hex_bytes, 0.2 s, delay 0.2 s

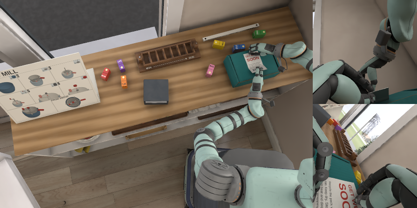R 469 1077 525, -30 94 16, -83 -34 44, 1, tips 13 34 104, 18 47 105, 4 47 105. L 497 1071 433, 33 36 87, 29 84 -46, 2, tips 12 -30 104, 17 -43 105, 3 -45 104. Base. Camera 1172, 0 97 24, 100 0 0

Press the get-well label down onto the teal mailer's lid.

7FC8028077FC8107EBF278037EE8068008008008008008008067FE802800800800E0B80B8087F3800800800800800800800800800
